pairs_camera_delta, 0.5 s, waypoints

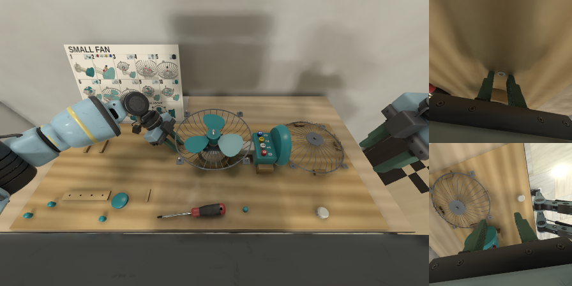R 350 25 334, -1 57 82, -7 82 -57, 52. L -138 12 587, 50 62 61, 30 -78 55, 25. Base. Head 0 55. Camera 515, 0 -58 -82

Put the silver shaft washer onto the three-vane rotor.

L: position x=+0 y=+1 z=+2
